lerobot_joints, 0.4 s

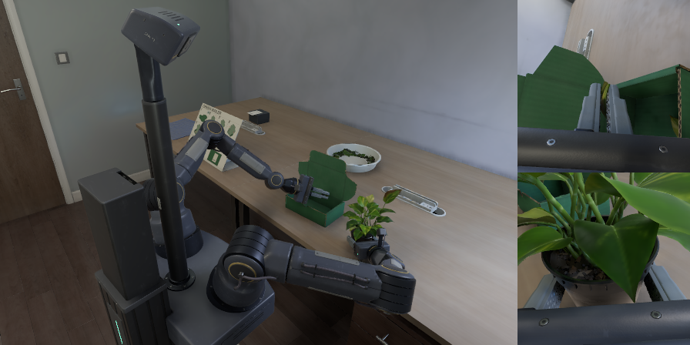R joints 60 77 49 80 24 35 54, 608 -235 37, 59 77 -24, 79 -61 0, 74. L joints 17 68 35 91 -32 -20 76, 653 -37 124, 68 -66 -31, -45 -5 -89, 6. Torso joints 482. Base. Camera -381 -672 848, 63 62 -46, 70 -71 0
{"right_j1.pos": 60.0, "right_j2.pos": 76.9, "right_j3.pos": 48.6, "right_j4.pos": 79.7, "right_j5.pos": 24.4, "right_j6.pos": 34.7, "right_j7.pos": 53.5, "right_grip.pos": 67, "left_j1.pos": 16.7, "left_j2.pos": 68.2, "left_j3.pos": 34.9, "left_j4.pos": 91.0, "left_j5.pos": -31.9, "left_j6.pos": -20.4, "left_j7.pos": 76.1, "left_grip.pos": 6, "t1.pos": 482.2, "forward.pos": 0.0, "left.pos": 0.0, "turn_left.pos": 0.0}

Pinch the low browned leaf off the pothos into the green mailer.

{"right_j1.pos": 61.6, "right_j2.pos": 79.7, "right_j3.pos": 52.5, "right_j4.pos": 84.7, "right_j5.pos": 27.1, "right_j6.pos": 23.2, "right_j7.pos": 50.1, "right_grip.pos": 64, "left_j1.pos": 3.3, "left_j2.pos": 58.8, "left_j3.pos": 16.5, "left_j4.pos": 86.7, "left_j5.pos": -5.9, "left_j6.pos": -3.1, "left_j7.pos": 84.5, "left_grip.pos": 0, "t1.pos": 482.0, "forward.pos": 0.0, "left.pos": 0.0, "turn_left.pos": 0.0}
